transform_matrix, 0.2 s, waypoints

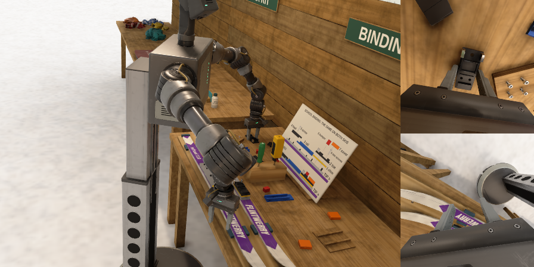R 281 -341 953, 0 0 -100, -95 31 0, 58. L 356 639 833, 0 0 -100, -85 -53 0, 44. Base. Camera 344 -1449 1836, -13 89 -44, 98 18 8
right matrix: -0.308 -0.952 -0.002 0.281 -0.952 0.308 -0.002 -0.341 0.003 0.001 -1.000 0.953; gripper: 0.058
left matrix: 0.532 -0.847 0.001 0.356 -0.847 -0.532 -0.003 0.639 0.003 0.001 -1.000 0.833; gripper: 0.044
base: 0.000 0.000 0.000

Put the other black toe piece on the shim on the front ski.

right matrix: -0.323 -0.947 -0.001 0.281 -0.947 0.323 -0.001 -0.341 0.001 0.001 -1.000 0.953
left matrix: 0.531 -0.847 0.001 0.356 -0.847 -0.531 -0.003 0.639 0.003 0.000 -1.000 0.833; gripper: 0.033
base: 0.000 0.000 -0.001
